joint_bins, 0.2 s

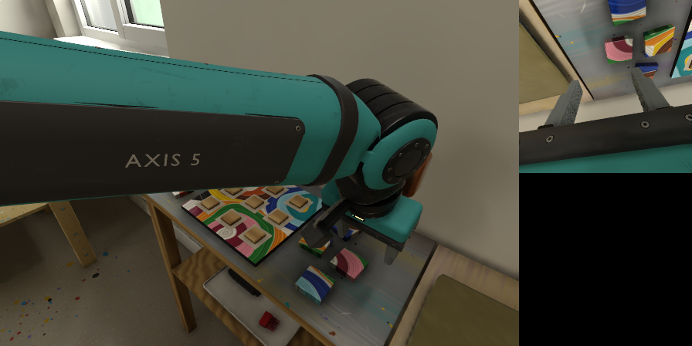R joints 28 -4 108 9 57 -24, 621 -272 121, 35 -5 -93, 14 99 0, 66. Camera 282 -315 448, 68 49 -55, 58 -81 0

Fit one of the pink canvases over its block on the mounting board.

121 131 141 129 97 137 153
